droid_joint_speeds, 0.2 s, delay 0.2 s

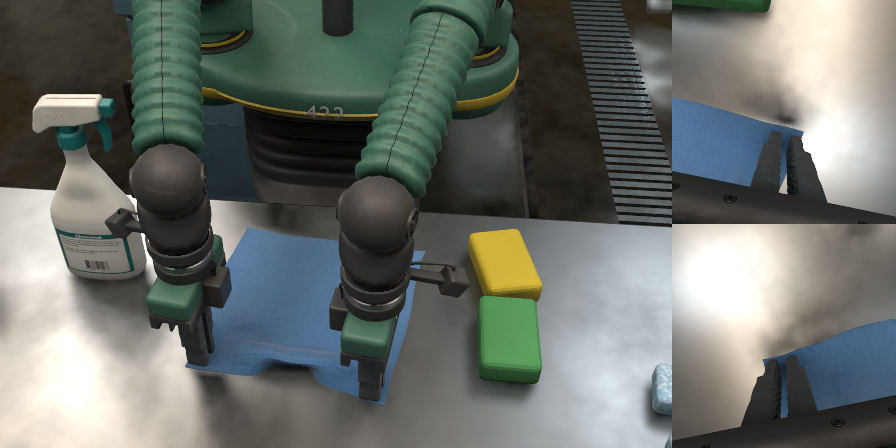R joints -9 50 1 71 -1 59 108, 598 -104 4, 0 0 -100, -99 14 0, 9. L joints -2 57 15 60 -14 65 -81, 627 102 4, 0 0 -100, 99 -13 0, 9. Torso joints 614. Base. Camera 1203 132 786, -73 -9 -68, -11 99 -1

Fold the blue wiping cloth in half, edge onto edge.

[0.05, 0.04, 0.00, -0.08, 0.01, 0.03, -0.06, 0.94, 0.04, 0.00, 0.00, 0.00, 0.00, -0.01, -0.04, 0.97, -0.001, 0.000, 0.000, 0.00]
